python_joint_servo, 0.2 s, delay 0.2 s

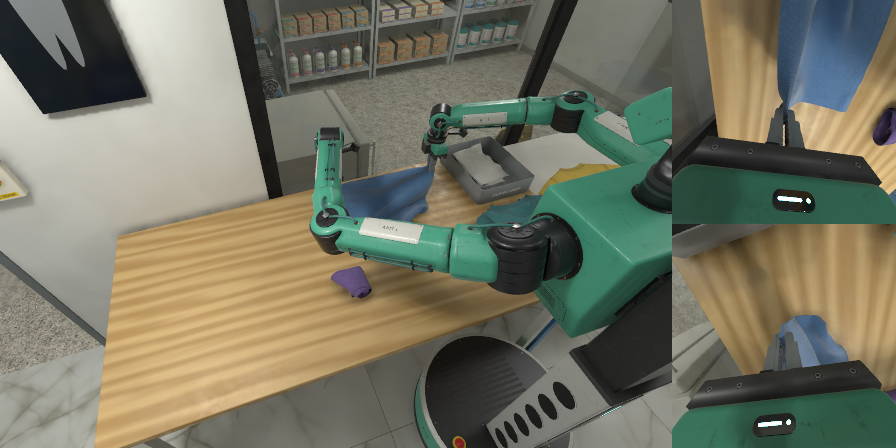R joints 90 1 -105 59 -82 78 -29, 686 54 141, -1 0 -100, -100 7 1, 6. L joints 68 48 -65 71 74 -94 -71, 692 438 139, -1 0 -100, -100 -1 1, 4. Torso joints 673. Base. Camera -215 689 990, 64 -18 -74, -30 -95 -2
right.servo_j([1.576, 0.024, -1.828, 1.037, -1.426, 1.360, -0.506])
right.gripper.move(0.006)
left.servo_j([1.188, 0.844, -1.127, 1.232, 1.288, -1.633, -1.236])
left.gripper.move(0.004)
torso.move(0.673)
base.move(0.000, 0.000, 0.000)

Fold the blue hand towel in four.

right.servo_j([1.624, 0.056, -1.807, 1.089, -1.413, 1.394, -0.510])
right.gripper.move(0.007)
left.servo_j([1.222, 0.860, -1.106, 1.286, 1.300, -1.687, -1.212])
left.gripper.move(0.000)
